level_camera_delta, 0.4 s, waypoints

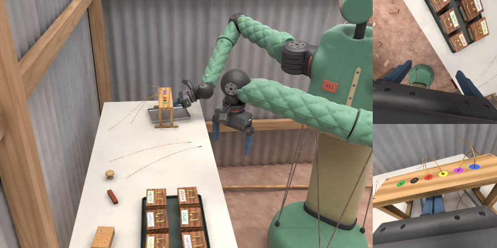R -94 871 1755, -92 38 -7, -8 0 100, 2. L 146 648 1033, 0 100 0, -76 0 65, 110. Camera 1740, 0 49 87, 100 0 0

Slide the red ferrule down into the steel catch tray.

R521521507503500469503 L500500500500500500500
